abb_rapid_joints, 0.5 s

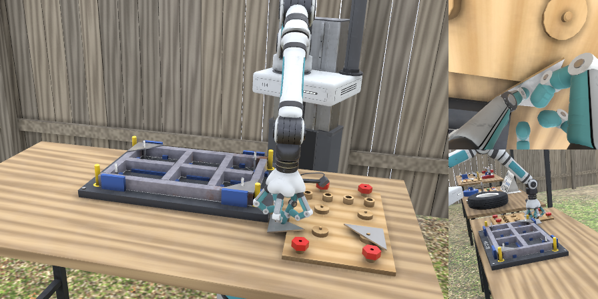R joints -28 61 77 0 42 50, 615 298 0, 0 0 -100, 93 -38 0, 21, tips 0 2 146, 26 -8 108, 16 22 109, -16 22 109, -26 -8 108. Torso joints 796. Base. Camera 1562 786 597, -76 -55 -35, -59 80 2
MoveAbsJ [-28.0,61.0,76.9,0.4,42.1,49.8], vmax, fine, tool0;
g_MoveTo 21.1;
Set_thumb [0.0,1.6,145.6];
Set_index [25.7,-8.2,108.0];
Set_middle [15.8,21.9,108.6];
Set_ring [-16.0,21.8,108.6];
Set_little [-25.8,-8.1,108.3];
Set_torso [796.5];
Set_base [0.0,0.0,0.0];

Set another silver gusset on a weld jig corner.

MoveAbsJ [-27.8,64.0,70.9,0.4,45.1,49.6], vmax, fine, tool0;
Set_thumb [0.0,-1.4,147.6];
Set_index [25.7,-8.8,107.9];
Set_middle [16.2,21.7,109.2];
Set_ring [-16.1,21.8,108.5];
Set_little [-26.2,-8.1,108.2];
Set_base [0.1,0.0,0.0];
